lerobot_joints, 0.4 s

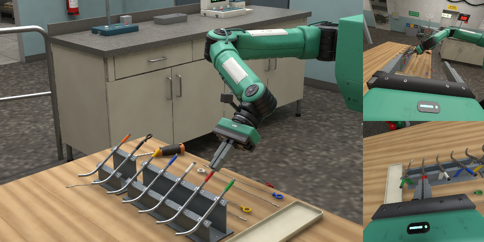R joints 93 21 -102 90 -138 63 81, 770 -30 957, 77 7 -63, 9 -100 0, 3. L joints 38 32 7 97 -69 87 -45, 602 291 1124, 21 -98 -7, -98 -20 -3, 110. Torso joints 578. Camera 1505 825 1492, -56 -75 -35, -80 60 -2
{"right_j1.pos": 93.5, "right_j2.pos": 20.9, "right_j3.pos": -101.6, "right_j4.pos": 89.6, "right_j5.pos": -137.7, "right_j6.pos": 62.6, "right_j7.pos": 80.9, "right_grip.pos": 2, "left_j1.pos": 37.5, "left_j2.pos": 32.4, "left_j3.pos": 7.2, "left_j4.pos": 96.6, "left_j5.pos": -68.6, "left_j6.pos": 87.4, "left_j7.pos": -44.6, "left_grip.pos": 100, "t1.pos": 578.3}

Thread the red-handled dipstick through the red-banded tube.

{"right_j1.pos": 93.3, "right_j2.pos": 20.8, "right_j3.pos": -101.5, "right_j4.pos": 89.1, "right_j5.pos": -137.1, "right_j6.pos": 62.5, "right_j7.pos": 80.4, "right_grip.pos": 16, "left_j1.pos": 37.5, "left_j2.pos": 32.4, "left_j3.pos": 7.2, "left_j4.pos": 96.7, "left_j5.pos": -68.6, "left_j6.pos": 87.4, "left_j7.pos": -44.6, "left_grip.pos": 100, "t1.pos": 578.3}
